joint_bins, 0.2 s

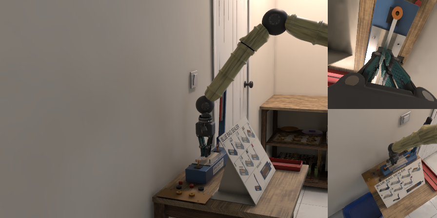R joints 118 37 -6 78 -19 -37 113, 739 -657 110, 0 0 -100, 73 -68 0, 7. Torso joints 757. Base. Camera 1432 1053 691, -27 -94 -19, -96 28 -3

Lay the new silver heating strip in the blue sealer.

126 128 128 128 128 129 128 0 128 128 128 128
